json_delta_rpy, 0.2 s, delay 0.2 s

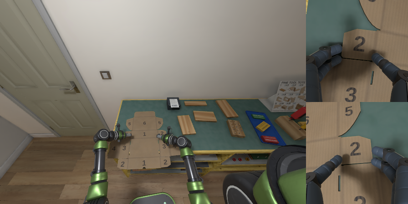R 530 -161 28, 65 5 -76, -9 -99 -15, 53, tips 0 -36 145, 12 35 146, -12 34 147. L 564 146 27, 40 -15 -90, -6 -99 14, 54, tips 0 36 146, 12 -35 146, -12 -36 147. Base. Camera 111 -12 840, 70 -10 -71, -15 -99 0

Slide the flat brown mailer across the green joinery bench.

{"right": {"position": {"x": 0.3, "y": 0.0, "z": -0.3}, "grip": 0.43}, "left": {"position": {"x": 0.7, "y": 0.1, "z": -0.3}, "rotation": {"roll": -0.2, "pitch": 0.1, "yaw": -0.2}, "grip": 0.44, "middle": {"middle_x": 0.0, "middle_y": 0.9, "middle_z": -0.1}}}
